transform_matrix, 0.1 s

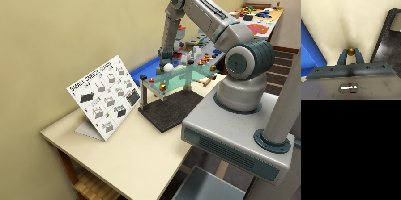R 532 -233 33, 1 0 -100, -99 11 -1, 25. Base. Camera -33 638 630, 51 -65 -56, -80 -61 -2
matrix: -0.113 -0.994 0.012 0.532 -0.994 0.113 -0.001 -0.233 -0.001 -0.012 -1.000 0.033; gripper: 0.025
base: 0.000 0.000 0.000

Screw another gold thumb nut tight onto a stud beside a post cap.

matrix: 0.052 -0.999 0.010 0.531 -0.999 -0.052 -0.003 -0.233 0.003 -0.010 -1.000 0.082; gripper: 0.001
